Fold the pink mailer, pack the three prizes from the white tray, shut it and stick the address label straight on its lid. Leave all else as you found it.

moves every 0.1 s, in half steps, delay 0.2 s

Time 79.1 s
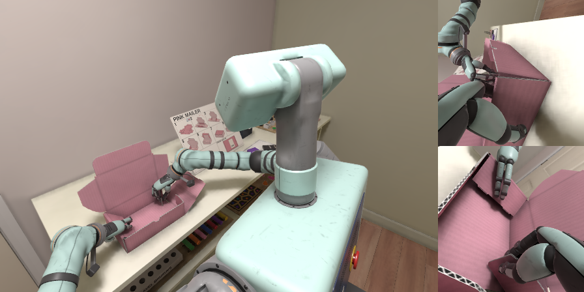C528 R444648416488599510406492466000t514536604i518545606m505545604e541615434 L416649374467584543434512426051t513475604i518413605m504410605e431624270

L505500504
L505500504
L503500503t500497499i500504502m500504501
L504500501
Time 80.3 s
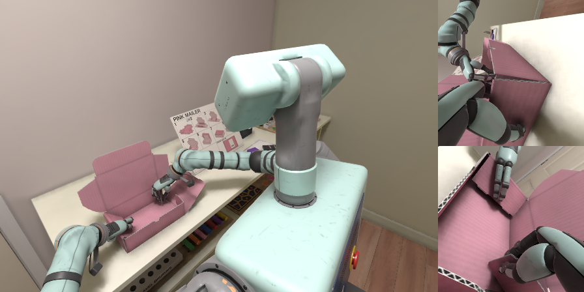C528 R443648416488599510406492466000t514535604i518545606m505544604e541615434 L416650375467584543434512426043t513473604i517417606m504416606e432624271

L504496499t501489496m500502500
Lt501489496i500507501m500502500
Lt501488496i500507501m500502500
L502496501t501488496i500508501m500502500
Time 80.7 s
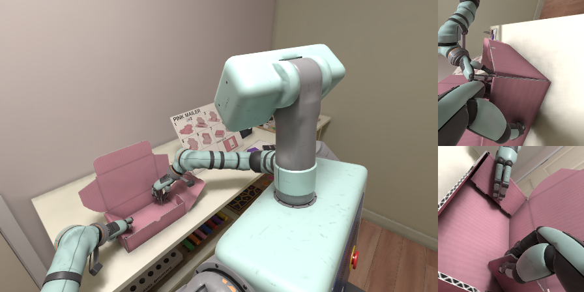C528 R443648416488599510406492466000t514535604i518545606m505544604e541615434 L416650375467584543434512426039t514471603i517419606m504418606e432624271

Lt501488496i500508501m500502500
Lt500488495i499509501m500503500
Lt500487495i499509500m500503500
Lt501487495i499509500m500503500
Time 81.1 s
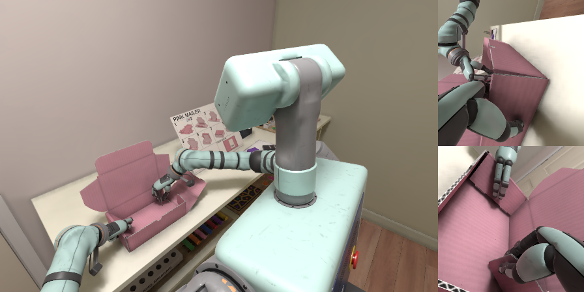C528 R443648416488599510406492467000t514535604i518545606m505544604e542615434 L416650375467584543434512426032t514467602i518423607m504421606e432624271

L502494501t501486495i500509500m500503500
Lt501486494i500509499m500504499
Lt501486494i500510499m500504500
Lt501485493i499511498m500504499
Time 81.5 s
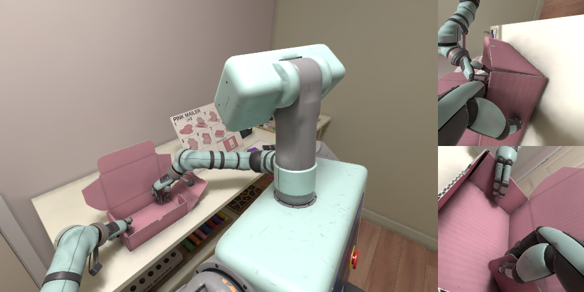C528 R444648416488599510406492467000t515535604i518545606m504543604e542615434 L416650375467584543434512426023t514462601i518428607m504425606e432624271

Lt501483493i499512499m500504500
Lt502482492i500514498m500505499
Lt502481491i500515498
Lt502479489i500517497m500506499
L504494499t502478488i499518497m500506499
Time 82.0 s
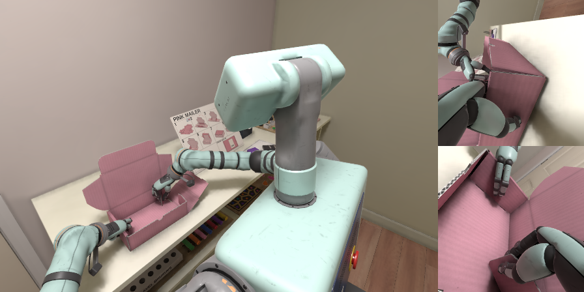C528 R444648416488599510406492467000t515535604i518545606m504543604e542615434 L416650375467584543434512426019t513461602i517429606m504429605e432624271

Lt503477488i499518497m500506499
Lt503476487i499519497m500506499
Lt503476487i500520496m500508499
Lt502475486i500521496m500509499
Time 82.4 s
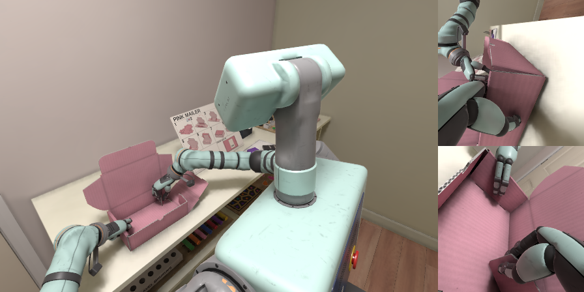C528 R444648416488599510406492467000t515535604i518545606m504542604e542615434 L416650375467584543434511426017t514460602i518430606m504430605e432624270

Lt502474485i500521495m500509498
Rm500494496 Lt502472484i499521494m500509498
Lt503470483i499520494m500509498
Lt503470482i499518494m500508498
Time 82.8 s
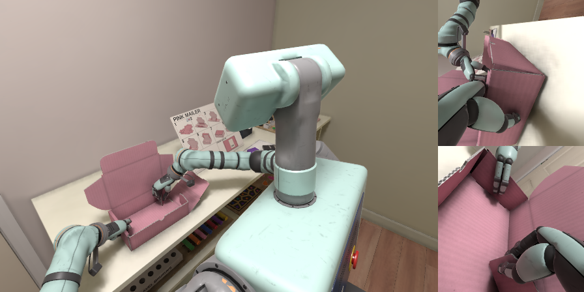C528 R444648417488599510406492467000t515535604i518545606m504542603e542615434 L416650375467584543434511426008t514456602i518437605m504435604e432624270

Lt504469480
hold
Lt504469479
hold
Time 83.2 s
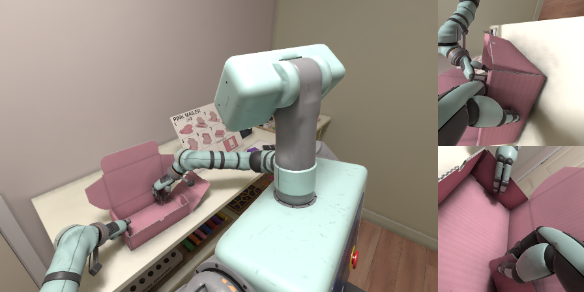C528 R444648417488599510406492467000t516535604i518545606m505541603e542615434 L416650375467584542434511426003t514455603i518440605m504437604e432624270

Rt500524487m499495497 L504502501
L504512501
L504516501
L504518501
L501518502
Rt500525488m500496498 Lt507468477i500520494
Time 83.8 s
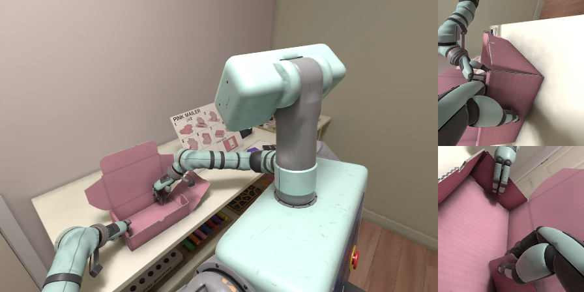C528 R444648417488599510406492467000t516534604i517545606m504541603e542615434 L417651374467584543434512426003t513454603i517440605m503437604e432625270

L501516502
hold
hold
hold
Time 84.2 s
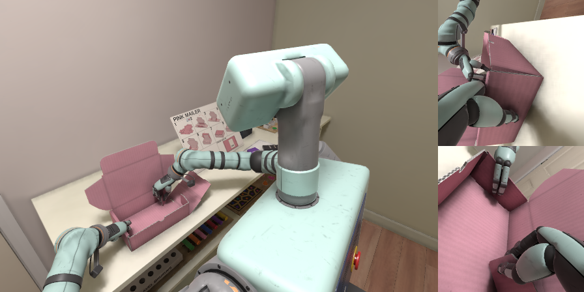C528 R444648416488599510406492467000t515534604i517545606m504541603e541615434 L417651374467584543435512425003t512454603i517439605m503437604e432625271

hold
Lt507469479i500519494
Rt499525487m500497498 L501518502t503484492i500509498m500504499
Lt500501500i499500500m500500501
L500520500i500499500m500499500
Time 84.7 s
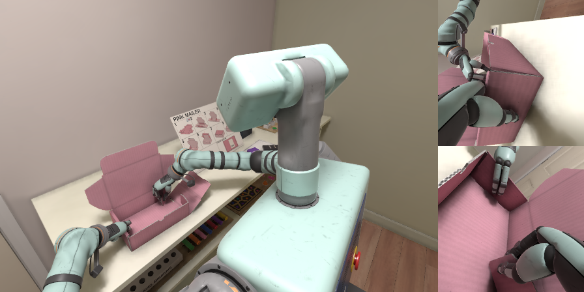C528 R444648416488599510406492467000t515534604i517545606m504541603e541615434 L417651374467584543435512425003t512454602i518439605m503437604e432625271

L498520499t501501500i500498500m500498500
L497520497t501500499i500497500m500497500
L497520497t501502499i500496500m500496500
L495522496t502515499i500490500m500491500
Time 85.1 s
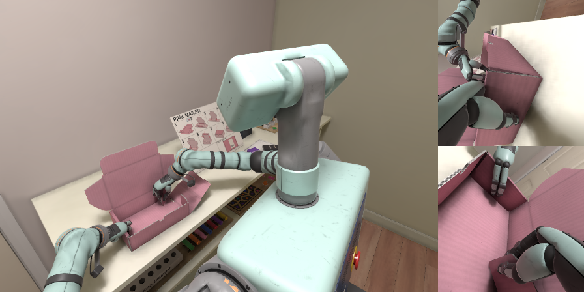C528 R444648416488599510406492467000t515535604i517546606m503541603e541615434 L417652375468585543434513426008t511458603i517438605m503435604e432625271

L495524496t503524499i501489500m500493500
Lt501523501i501490500m500497501
Lt500513501i501494500m500501500
Rt499524488i498480490 Li500497500m500503500
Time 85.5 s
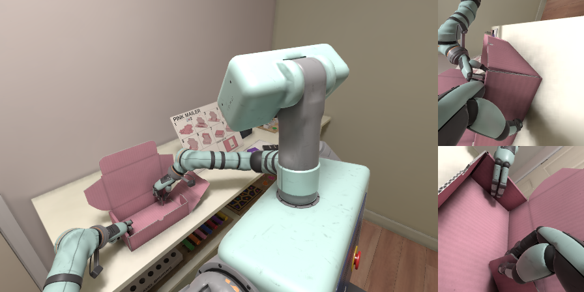C528 R444648416488599510406492467000t515535604i517546606m503542603e541615434 L417652374469585542434513426029t513470603i517428605m503428605e432625271

Lt500501501m500504500
Li500501501m500505501
Lm500505500
Li500503500m500505500
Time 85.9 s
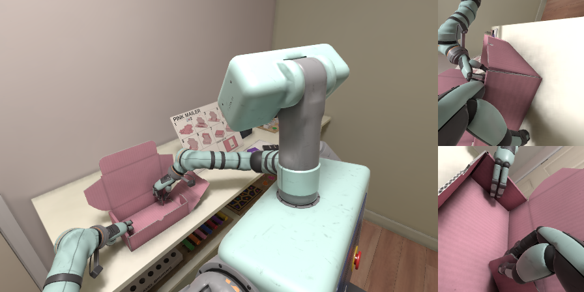C528 R444648417488599510406492467000t515535604i518545606m503542603e541615434 L417652374469585542435513426044t513483604i518423605m503430605e432625271

Lm500504500
Li499502500m500504500
Li499502500
hold
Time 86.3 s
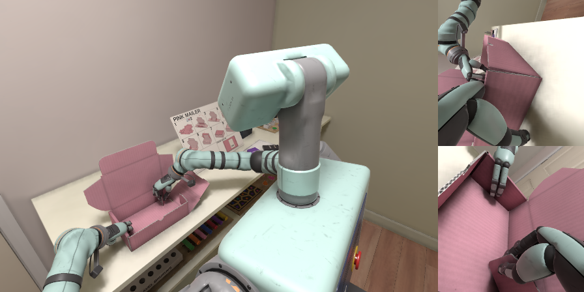C528 R444648417488599510406492467000t515534604i519545606m503542603e541615434 L417652374469585542435513426039t513483604i518426605m503436605e432625271

hold
hold
Rt498525487m501496498 Lm501502500
Li501500500
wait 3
Lm500502500
hold
Lm499502499
hold
hold
Lm500502499
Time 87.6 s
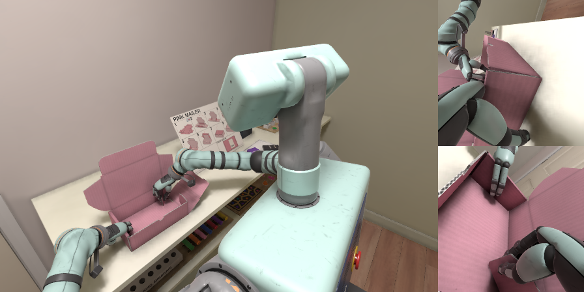C528 R444648417488599510406492467000t514534604i519545606m504542604e541615434 L417652374469585542434513426037t513483604i518427605m503438605e432625271

Li499500500
hold
hold
hold
hold
hold
Li501500500m501503500
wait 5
Lm499502499
hold
hold
Li499499500
hold
hold
hold
hold
Lm501503500
hold
Li501500499
hold
Ri497479489m500496498 Lm500502499
L495516496t500506500i500494500m500496499
L497488495t500511500i500490500m500489499
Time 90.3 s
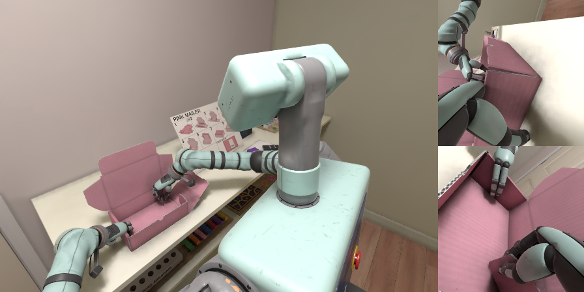C528 R444648417488599510406492467000t514534604i519545606m504542604e541615434 L417652374470585542434513426037t513483604i518427605m504439606e432625271

L501456496501500504500i500489500m500488499
L505426497502498501500i500494500m500493500
L509416498501494498500t500502500i500501501
L515432506495478494500i500505501
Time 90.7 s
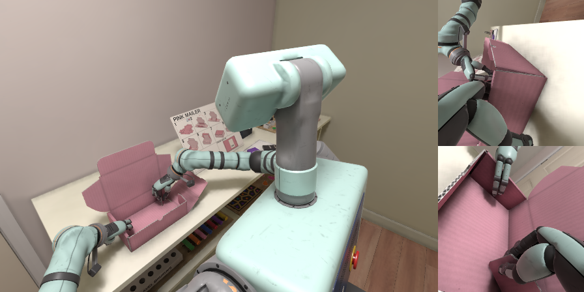C528 R443648416488599510406492467000t514535604i518545606m503543604e541615434 L417648374469585542434512426055t513491605i518417605m504430605e431623270

L520452518491462489500i500506500
Rt501525487i498481490m501492496 L520468525489452486500i500505500m500501500e492490541
L520480525489446486500i500504500e498498549
L518488524489444486500i500504500e499498554
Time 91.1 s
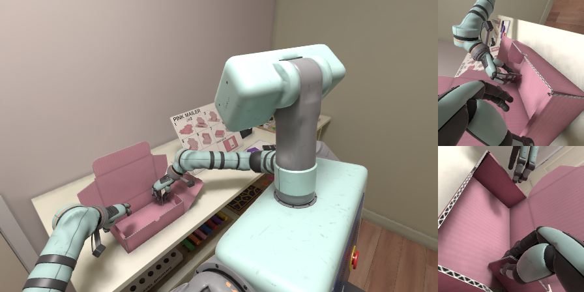C528 R444648416488599510406492466000t512535604i518544606m503545605e541615434 L419634375467588533448512416057t513493605i518420606m504427605e426615272

L517490522490444485500i500504500e502498557
L513494519492442483500i500504500e504502556
L512498516496442486500
L509504513498442487500
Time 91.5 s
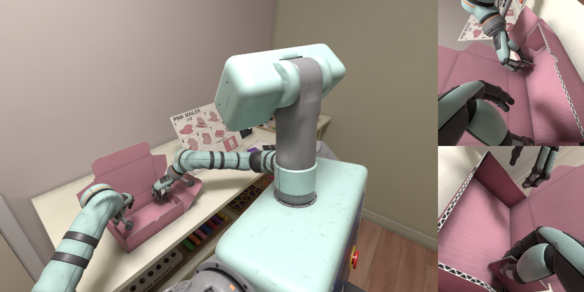C528 R443648416488599510406492466000t512535604i518544605m504545605e542615434 L423631380467594512488508401054t513493605i518425605m504428605e425615283

L507506511500442485500
Rt503525487i498482491 L506508508500444485500
L504510507500444485500
L502512507502442488500
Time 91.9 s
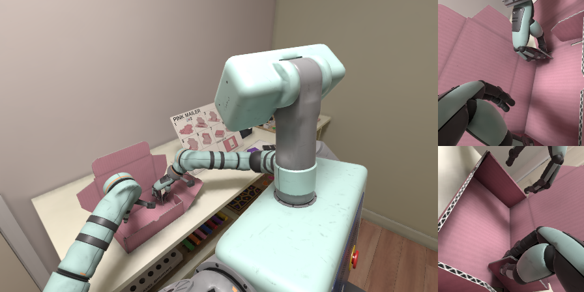C528 R444648416488599510406492466000t512535604i518544605m504545605e541615434 L425632383476597497532505405053t513493605i518428605m504428605e427616294

L502510507501448490500
L503504503502470494500
L502498499501490498500
hold
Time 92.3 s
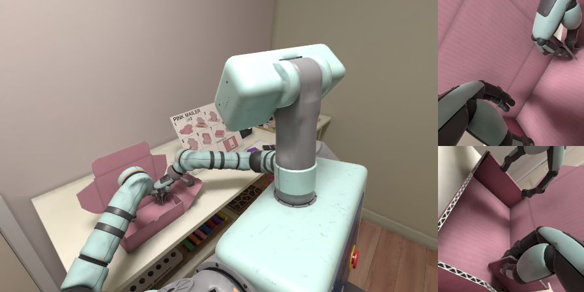C528 R444648416488599510406492466000t512535604i519544606m504545605e542615434 L425635385489599490568500426053t513493605i518428605m504428605e432618303

hold
Rt504525487m500490495 L487530488500496500500
L475562478502494501500
L475568478502494501500
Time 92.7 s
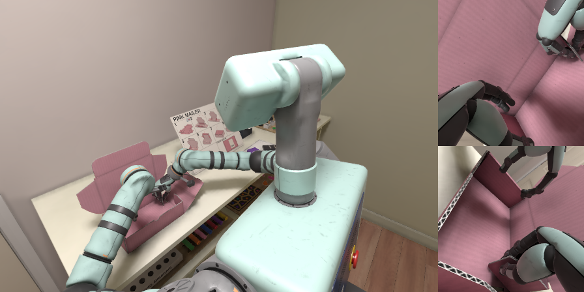C528 R444648416488599510406492466000t512535604i519544606m504545605e542615434 L426635385490599490571500430053t513493605i518428605m504428605e432618304

Rm502489494 L482562482500496500500
L489552488
Rm504488493 L496540493
L501522496
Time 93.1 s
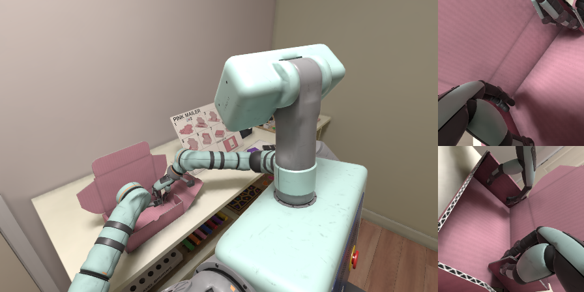C528 R443648416488599510406492466000t512535604i519544606m501545605e541615434 L421648381490599490574500433053t513493605i518428605m504428605e433623297

hold
hold
L499512498t501501500
Lt501501500
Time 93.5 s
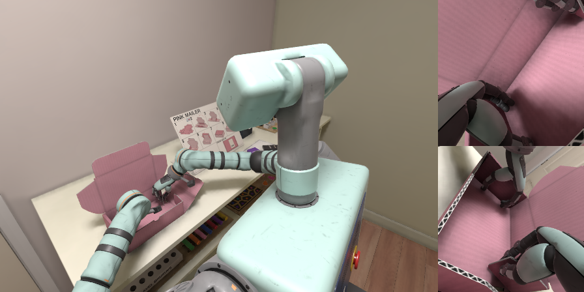C528 R444648416488599510406492466000t512534604i518543605m501545605e541615434 L420654380490599490574501433052t512492604i517427605m504428605e434624296

Rt504520491i498487494m503490494
Rt501507497i499495498m501497498
Rt500499500i500501500m500501500
Rt500499500m500501500
Rt500499500i500502500m500502500 Lt502501500
Rt500499500i500502500m499502500
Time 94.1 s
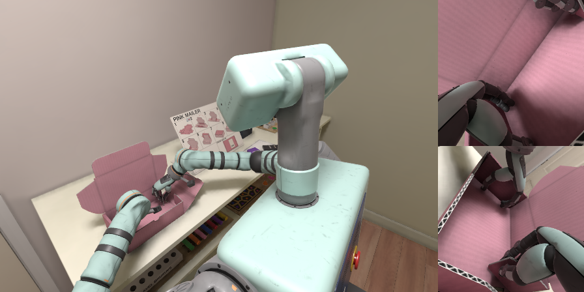C528 R444648416488599510406492466000t512533604i518544605m501545604e541615434 L420654380490599490574501433052t512493604i517428605m504428605e434624296

Rt500495500i500507500m499506500
Rt501488500i500512500m500511501 Lt502501501
Rt501487500i500514500m502512501 Li501500501
hold
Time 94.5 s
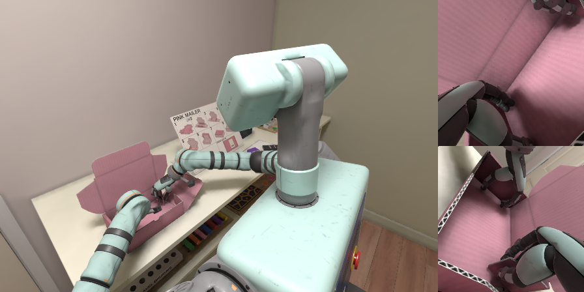C528 R444648416488599510406492466008t512529604i518549605m500550605e541615434 L420654380490599491574501433052t512493604i517428605m504428605e434625296

Rm502504500
Rm502502500
Lt501498500i500502500m500501500
Lt501491500i500506500m500503500
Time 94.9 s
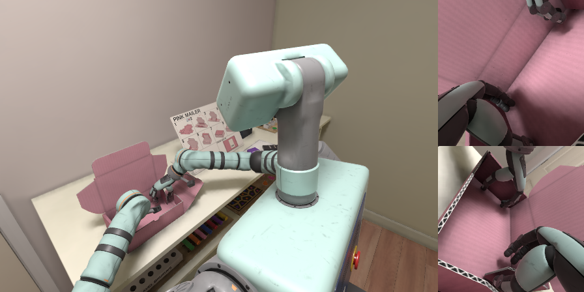C528 R444648416488599510406492466030t512518604i518561606m502560605e541615434 L420653380490599490574501433052t512493605i518428606m504428605e434624296

R500494500 Lt501484498i500510499m500505499
R509472505
R516448509496502501500 Lt501489499i500508500m500501500
R521434513477510499500 Lt501498500i500505500m500499501
R526430516459520498500 Lt501504501i500502501m500498501
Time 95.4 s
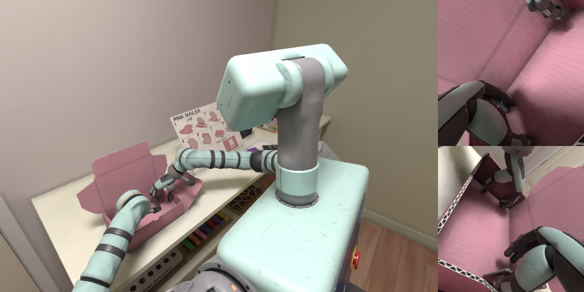C528 R445646417488599510406492466032t512517604i518561606m503561605e542614435 L420654380490599490574501433042t512486604i518430605m504432604e434624296

R539438530454530499500 Lt501506500i500501500m500498500
R553452545454536501500 Lt501507501i500500501
R567466555455540503500 Lt501507501i500499500m500498500
R579480563457542504500e603504506 Lt501507501
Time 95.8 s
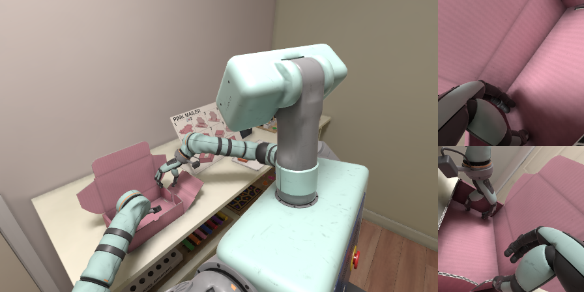C528 R451632421488598487402486483032t512517604i518561606m503561605e549608440 L420654381490599491574502433039t512483604i518431605m504431605e434624296

R591500567460540507500e615512492
R596518564464538508500e620514482 Lt501508500i500499500
R584524554471532508500
R565520540477526506500
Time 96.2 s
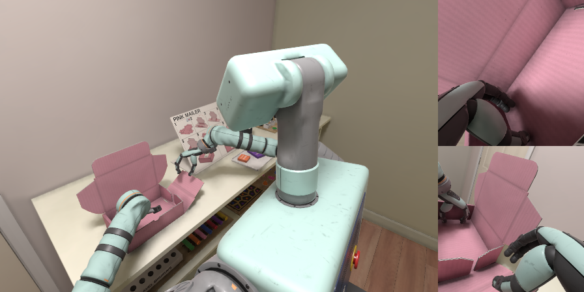C528 R468627434476589462404482519032t512517604i518561606m503561605e572609441 L420654381490599490574501433041t512484604i517430605m504429605e434624296

R535510521487514502500 Lt501506501
R509504505 Li501499501
R498500499
hold
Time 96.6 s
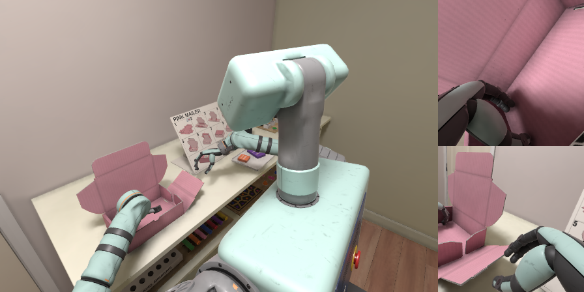C528 R482631443463580452410483540032t512517604i518561606m503561605e589610437 L420654380490599490574501433045t512487604i517430605m504429605e434625295

R497502497
R495524494
R490546491
R479544479
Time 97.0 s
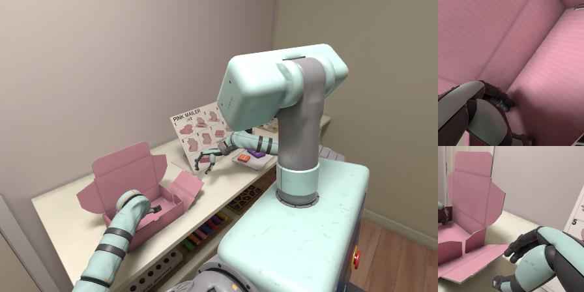C528 R482631443464580452410483540032t512517604i518561606m503561605e589610437 L420653380490599490574501433048t513490605i517430605m504429605e434624296

R472530469502498501500 Lt500502500
R467500463517492507500
R467478463531484515500
R472476469537474523500i499500500
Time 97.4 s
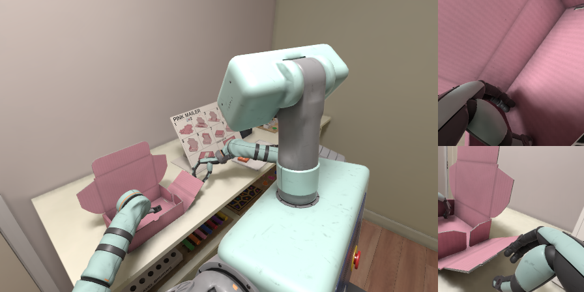C528 R478641439464580452410483539031t512517604i518561606m503561605e586616435 L420653380490599490574501433048t513490605i517430605m504429605e434624296

R474482476540468527500
R471486477539464530500
R466488473532462532500
R458490467528462533500t500501500
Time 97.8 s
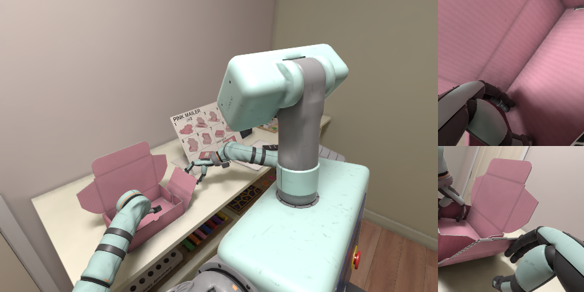C528 R472637433458585468409461515032t512517604i517561605m503561605e582620433 L420654380490599490574501433048t513490604i517430605m504429605e434624296

R449492460523462536500e437550467
R447498459519462535500i501500500e428550462
R447506461518464532500
R453512461520468523500
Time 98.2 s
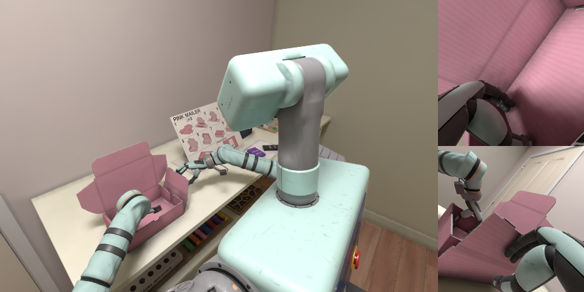C528 R463635426445578471423439480031t512518604i517561605m503561605e572629428 L420654380490599490574501433048t512490604i517430605m504429605e434624296

R460512465526474512500i500501500
R471510472538480497500
R479508481553486484500i501505501
R484512489560492480500
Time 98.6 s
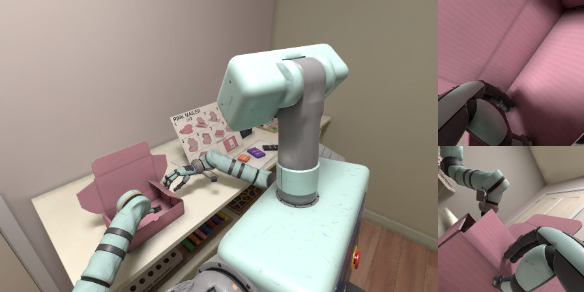C528 R453637419439572468444432454029t512518604i517557604m503561605e558634423 L420654380490599490574501433048t512491604i517430605m504429605e434624296

R487516494561498483500i500503500
R488524497558504488500
R490532497550508494500
R494538498536508498500i500499500
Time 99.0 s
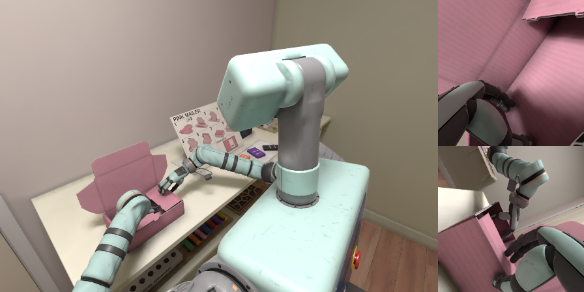C528 R450640417450586498442464427032t512518604i518563605m503561605e553626430 L420654380490599490574501433048t512490604i517430605m504429605e434624296

R497542497523506499500i500497500
R498528499511504499500t501504499i500498500m500498499
Rt501507499i500496500m500497499
Rt501508499i500496500
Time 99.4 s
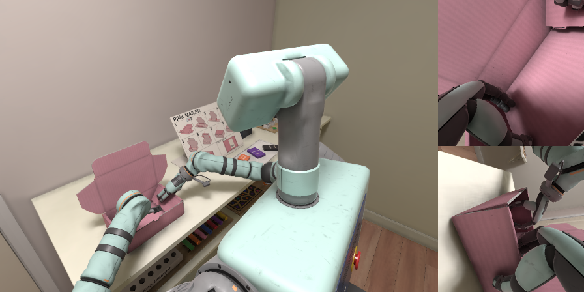C528 R448648417452584525437487423033t512518604i517564605m503561605e553627429 L420654380490599491574501433048t513490604i518430605m504429605e434624296

Rt501508499i500495500m500497500
Rt501509498i500494499m500497499
Rm500497499
Rt501506499i500497499m500498500
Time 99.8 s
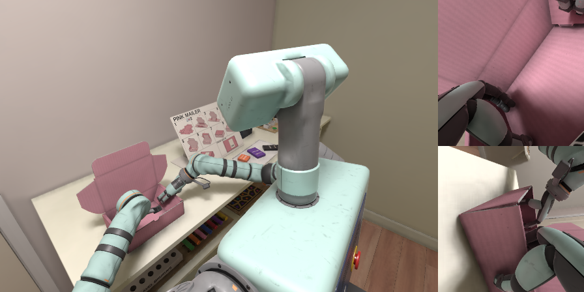C528 R448649417452584526437488424029t512520604i517563605m503560605e553627429 L420654380490599490574501433048t513490604i517430605m504429605e434624296

Rt501504500i500499500
Rt501502500m500500501
Rt502511498i500494499m500497499
R500500500t502517496i500491498m500495498
